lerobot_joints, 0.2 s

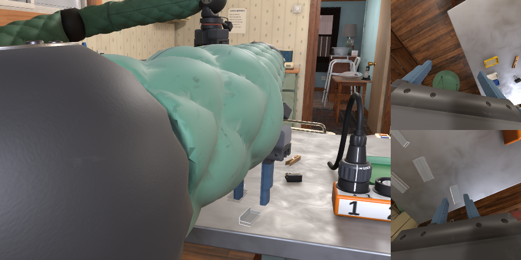R joints -39 95 43 126 95 -91 16, 553 -493 47, 0 0 -100, 40 -92 0, 36. L joints 106 22 -90 81 103 -98 60, 852 1 210, 0 0 -100, 0 -100 0, 110. Torso joints 458. Camera 115 -923 300, 58 78 -23, 81 -59 1
{"right_j1.pos": -38.8, "right_j2.pos": 94.9, "right_j3.pos": 43.4, "right_j4.pos": 126.4, "right_j5.pos": 95.1, "right_j6.pos": -91.0, "right_j7.pos": 15.9, "right_grip.pos": 33, "left_j1.pos": 105.8, "left_j2.pos": 22.4, "left_j3.pos": -90.0, "left_j4.pos": 81.5, "left_j5.pos": 103.4, "left_j6.pos": -97.7, "left_j7.pos": 60.1, "left_grip.pos": 100, "t1.pos": 458.1}

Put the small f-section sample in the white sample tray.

{"right_j1.pos": -39.2, "right_j2.pos": 94.8, "right_j3.pos": 42.8, "right_j4.pos": 126.6, "right_j5.pos": 94.5, "right_j6.pos": -90.4, "right_j7.pos": 16.0, "right_grip.pos": 33, "left_j1.pos": 105.8, "left_j2.pos": 22.3, "left_j3.pos": -90.0, "left_j4.pos": 81.5, "left_j5.pos": 103.4, "left_j6.pos": -97.7, "left_j7.pos": 60.1, "left_grip.pos": 100, "t1.pos": 458.1}
